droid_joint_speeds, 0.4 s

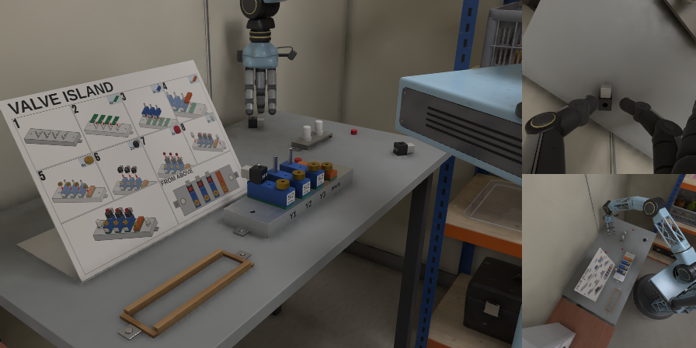R joints 4 66 25 63 -27 57 -134, 912 124 74, -1 0 -100, -92 40 1, 31, tips 0 -28 175, 30 125 157, 0 26 178, -30 125 157. Torso joints 549. Base. Camera -406 702 460, 84 -37 -39, -40 -91 -1

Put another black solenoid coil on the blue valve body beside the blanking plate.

[0.00, 0.03, -0.01, -0.04, 0.00, 0.00, 0.01, 0.79, 0.000, 0.000, 0.000, 0.000, 0.000, 0.000, 0.000, 0.000, 0.000, 0.000, 0.000, 0.000, 0.000, 0.000, 0.000, 0.000]
